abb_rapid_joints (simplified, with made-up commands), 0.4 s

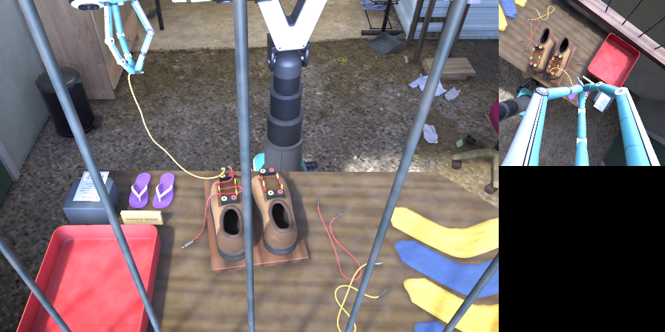R joints 117 89 -75 103 -81 108 -69, 409 -455 1269, 37 7 -92, -6 -99 -10, 1, tips 0 -5 199, 8 5 199, -5 3 199. Torso joints 399. Base. Camera 1298 -305 1835, -69 8 -72, 14 99 -2
MoveAbsJ [117.3,89.3,-74.9,103.5,-81.5,107.8,-68.7], v10, fine, tool0;
g_MoveTo 0.8;
Set_thumb [0.0,-4.9,198.6];
Set_index [8.3,5.0,198.9];
Set_middle [-5.2,2.6,198.8];
Set_torso [398.6];
Set_base [0.0,0.0,0.0];

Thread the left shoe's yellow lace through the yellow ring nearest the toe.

MoveAbsJ [108.1,89.8,-80.0,114.0,-86.5,102.8,-66.3], v300, fine, tool0;
g_MoveTo 0.0;
Set_thumb [0.0,0.2,196.7];
Set_index [-0.1,0.3,195.6];
Set_middle [2.0,-0.6,195.5];
Set_base [0.0,0.1,0.0];
